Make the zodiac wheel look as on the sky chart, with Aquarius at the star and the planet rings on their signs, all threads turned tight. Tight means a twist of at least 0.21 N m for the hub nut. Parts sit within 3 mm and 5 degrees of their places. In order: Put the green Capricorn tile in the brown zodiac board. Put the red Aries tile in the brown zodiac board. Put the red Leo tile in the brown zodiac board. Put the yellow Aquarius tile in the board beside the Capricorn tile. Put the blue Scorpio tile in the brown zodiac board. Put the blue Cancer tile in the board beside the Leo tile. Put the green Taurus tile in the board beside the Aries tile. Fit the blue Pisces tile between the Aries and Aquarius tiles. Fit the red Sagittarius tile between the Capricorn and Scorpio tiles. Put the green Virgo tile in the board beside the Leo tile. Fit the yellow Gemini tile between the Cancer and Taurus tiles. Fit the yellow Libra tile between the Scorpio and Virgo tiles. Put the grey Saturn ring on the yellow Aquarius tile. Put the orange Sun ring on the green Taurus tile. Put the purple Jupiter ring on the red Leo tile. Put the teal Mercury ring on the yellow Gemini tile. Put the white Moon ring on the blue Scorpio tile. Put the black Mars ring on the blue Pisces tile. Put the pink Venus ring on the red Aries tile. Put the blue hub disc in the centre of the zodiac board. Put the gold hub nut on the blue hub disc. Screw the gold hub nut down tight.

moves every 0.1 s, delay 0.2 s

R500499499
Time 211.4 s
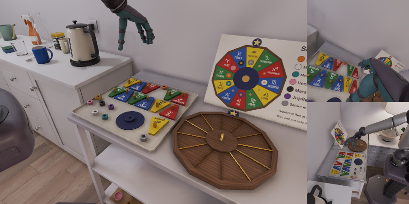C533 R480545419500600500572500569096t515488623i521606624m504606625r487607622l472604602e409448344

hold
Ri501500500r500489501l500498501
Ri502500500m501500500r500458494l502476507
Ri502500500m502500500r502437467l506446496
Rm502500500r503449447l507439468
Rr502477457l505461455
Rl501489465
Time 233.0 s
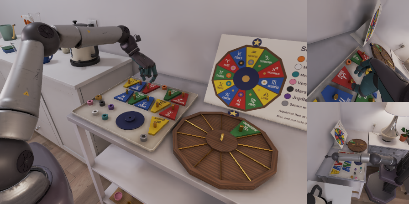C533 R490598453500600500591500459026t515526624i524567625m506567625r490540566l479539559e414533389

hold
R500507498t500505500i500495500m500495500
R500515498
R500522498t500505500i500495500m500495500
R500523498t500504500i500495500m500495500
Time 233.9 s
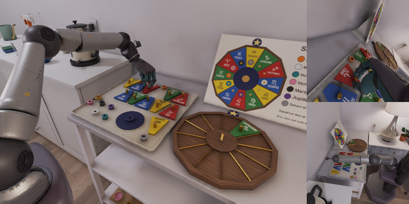C533 R490606453500600500591500459011t515533624i524559625m506559626r490540566l479539559e414535390

Rt499500500i500494500m500500499
Rt500504498i499498499m500498498
Rt500508497i499498498m500497497r500500498l500501498
Rt501506498i499500499m500497499r500500497
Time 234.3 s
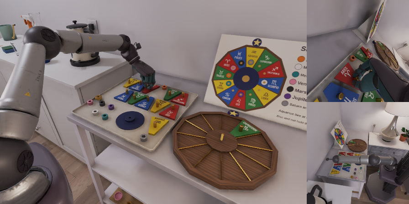C533 R490607453500600500591500459005t515535625i524555626m507555626r490540566l479539559e414536391

Rl501500497
R500499498r500500497l500500498
R500495498i499498499r499501498l500501498
R500489498
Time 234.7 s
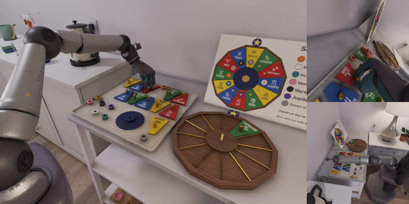C533 R490608453500600500591500460005t515536624i524555626m507556625r491540563l479539557e414536391

R502477496501499500500
R506464491501497500500
R515457478502491500500
R527456461502485499500e496456467
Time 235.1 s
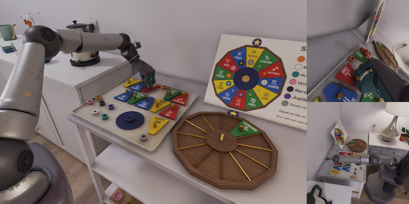C533 R490604453500600500592500460005t516536624i523556625m507555625r490541561l478541555e414533389

R538465445503479499500
R546477434503475498500
R550488428504472498500i500497499r500500499
R551495426504471499500t500506499l500500499
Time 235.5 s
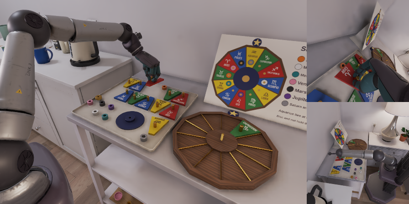C533 R497592444500600502596501472005t516536624i523556625m507555625r490541561l478541555e413522381

R550498427504471499500
R549499428505472499500t500506498r500501499
R547499430505473499500r500501499l501500499e541476445
R546498433504474499500e540483451
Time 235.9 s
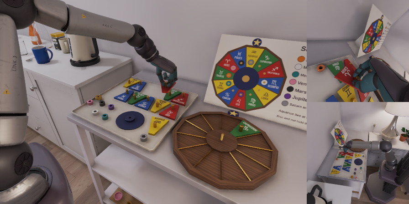C533 R515590418499600506600501507004t516536625i524555625m507555625r490541560l478541555e424504358

R545498436504475499500e540490457
R544501438504476500500e542496461
R543503439504476500500e544501462
R539510446504478500500
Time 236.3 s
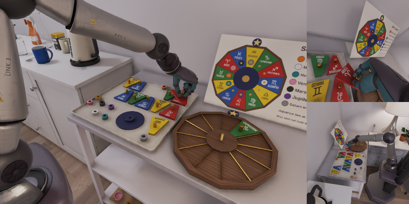C533 R529590397496599510594500535004t516536624i524555625m507555625r490542559l479541554e437500343

R532519455503482500500
R523525467502487500500
R513525480
R506519490501496499500
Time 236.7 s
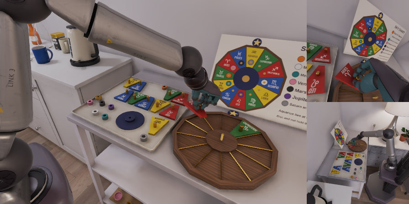C533 R540593382493599512584499554004t516536624i524555625m507555625r490542559l479541554e447501336

Rt500504499
hold
Rr500500501l500500501
R499500500
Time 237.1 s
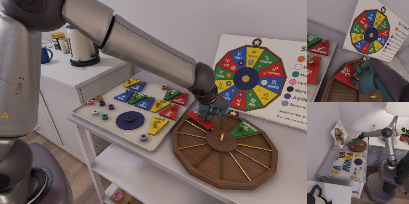C533 R543600378493599513581498559004t516536624i524555625m507555625r490542559l479541554e454503332

hold
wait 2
R498501499504498498500
R497502498507496496500
R497504498
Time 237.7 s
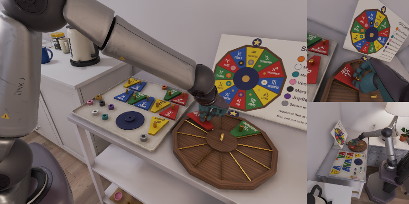C533 R543600378493599513580498559004t516536624i524555625m507555625r490542560l478541555e454504332

R498505498
R498506500
R499506499
R500505498
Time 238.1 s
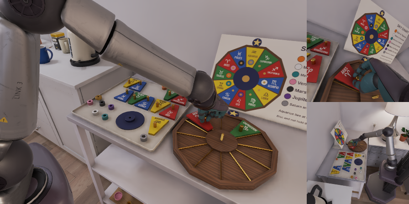C533 R543601377496598518578492562004t516536624i524555625m507555625r490542560l478541555e456503328

R501504497499500499500
R500504498496500498500
R499503500494500497500
R498503502493500496500
